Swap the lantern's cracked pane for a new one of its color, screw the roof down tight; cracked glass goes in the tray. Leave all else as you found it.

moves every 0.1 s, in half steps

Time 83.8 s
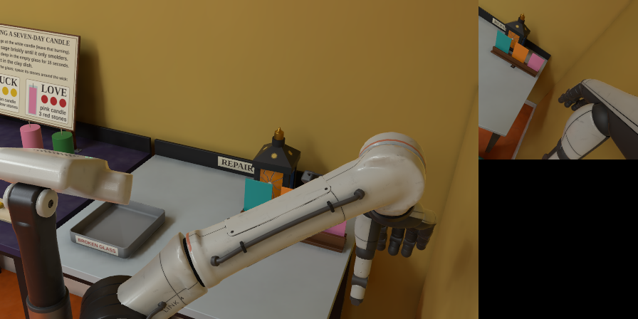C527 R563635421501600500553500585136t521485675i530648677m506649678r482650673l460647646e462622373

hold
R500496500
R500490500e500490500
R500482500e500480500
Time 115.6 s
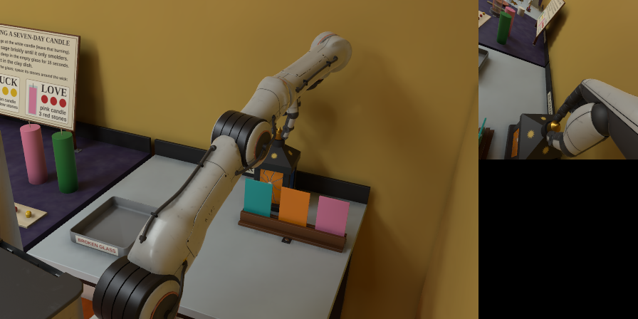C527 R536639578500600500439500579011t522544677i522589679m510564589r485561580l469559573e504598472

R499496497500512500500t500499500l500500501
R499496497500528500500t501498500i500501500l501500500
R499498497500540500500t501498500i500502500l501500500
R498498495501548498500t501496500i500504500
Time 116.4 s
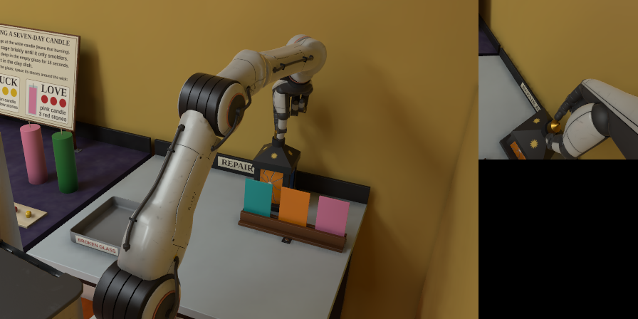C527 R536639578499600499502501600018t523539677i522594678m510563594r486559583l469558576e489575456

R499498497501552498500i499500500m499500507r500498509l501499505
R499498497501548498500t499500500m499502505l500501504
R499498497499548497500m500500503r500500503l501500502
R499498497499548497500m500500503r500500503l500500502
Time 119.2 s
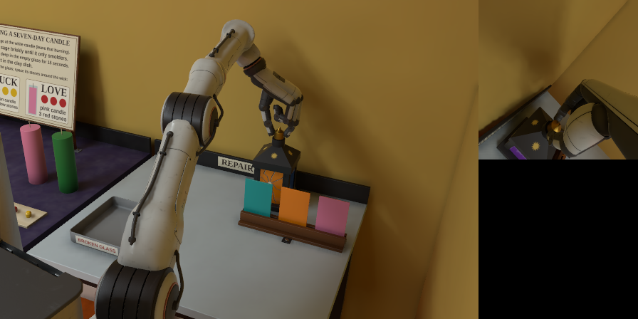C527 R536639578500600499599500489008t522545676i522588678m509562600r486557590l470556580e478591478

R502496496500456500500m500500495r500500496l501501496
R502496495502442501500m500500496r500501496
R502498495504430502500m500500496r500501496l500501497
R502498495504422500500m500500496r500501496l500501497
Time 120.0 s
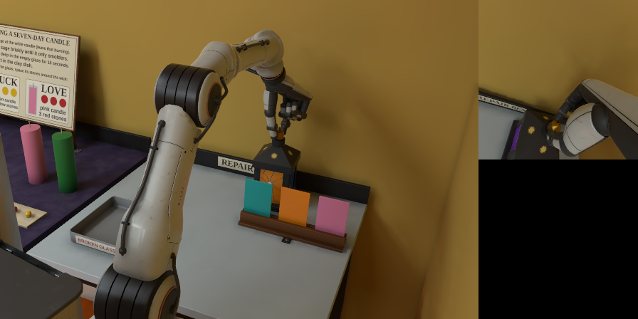C527 R536639578500600498566501575009t523545677i522588678m510563590r486558581l469559573e479570454

R502496496504448502500
R502496496504450502500
R502496496504452502500i502485495r499502499
R502496496504452502500
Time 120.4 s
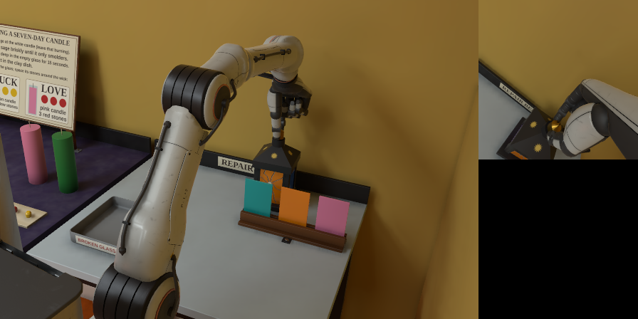C527 R536639578501600499528501596010t522545677i522589678m510564589r486561580l469559573e483570453

R502496496503450503500
R502496496501448503500
R501496498501446503500
R501496498501440503500
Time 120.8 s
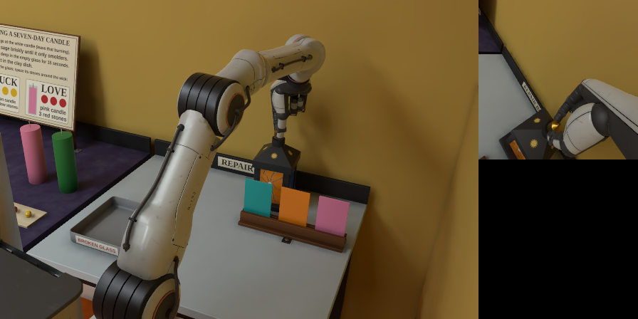C527 R536639578501600499488501599010t522545677i522588678m510564589r485561580l469559572e489575456

R501496498501436503500
R501494498503440503500
R502494496501450503500
R501494498501460503500
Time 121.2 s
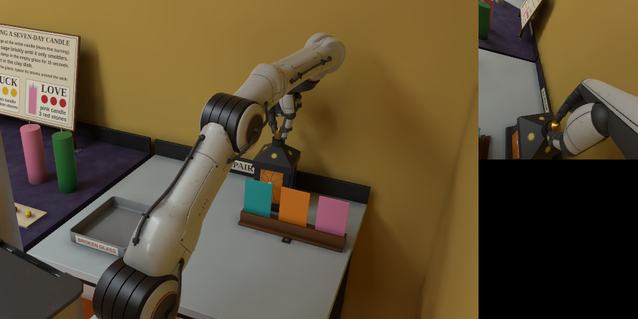C527 R536639578501600500449501586010t522545677i522588678m510564589r485561580l469559572e498587465

R501494498501466503500
R501496498499478502500
hold
hold
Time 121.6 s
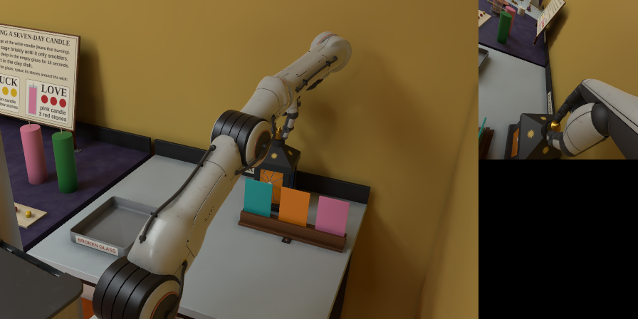C527 R536639578501600500438500579010t523545677i522588678m510564589r485561580l469559572e503598472

hold
Rt499512497i502489497
Rt500504499i501496499
R500494496502506501500t500499500i500501500
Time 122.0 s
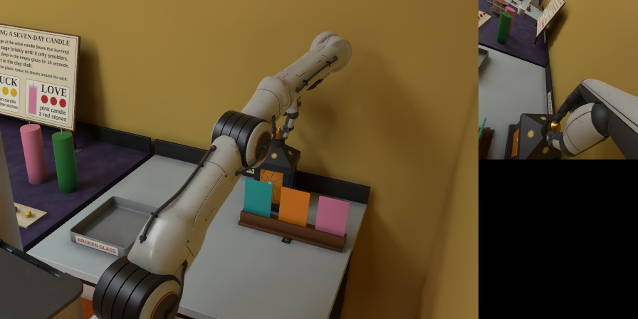C527 R536639578500600500439500579011t523544677i523589678m510564589r485561580l469559572e504598472

R500496496500514500500t500499500
R500496496500526500500t500498500i500501500
R499498497500540500500t500497500i500501500
R499496497501548498500t500497500i500503500
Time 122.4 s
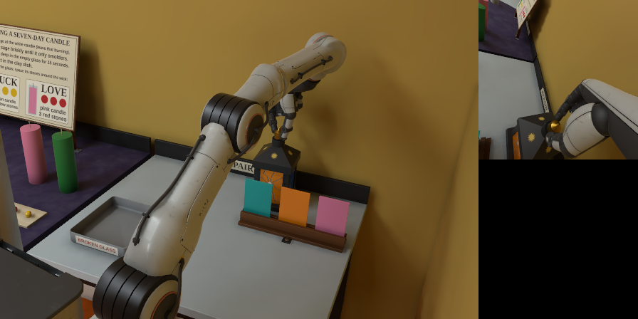C527 R536638578499600499459501591015t523541677i522591678m510564589r485561580l469559573e499587466

R499498497501556498500
R499498497501562498500m500500501r500500501l500500501
R499498497502560496500t499499500i499500500m500499507r501500504l499500504
R499496497502556496500i499500500m499497510r501499506l499499505
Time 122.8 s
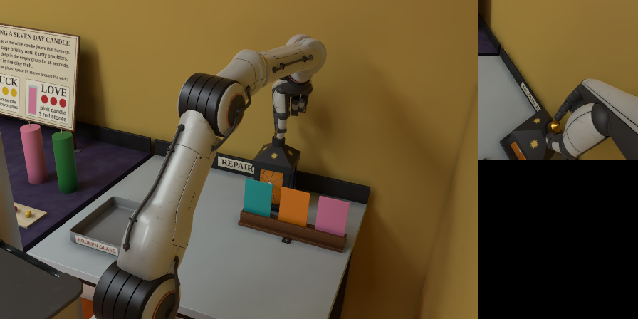C527 R536639578499600499502501600017t523540677i522593678m510563594r486561582l468559575e489575456

R499498497502552496500m499498510r501497510l500498505
R499498497502550496500t499500500m499501506r500497507l503496506
R499498497501548498500m500502505r499500504l502497505
R498496499499548497500m500500503r499500503l502498504
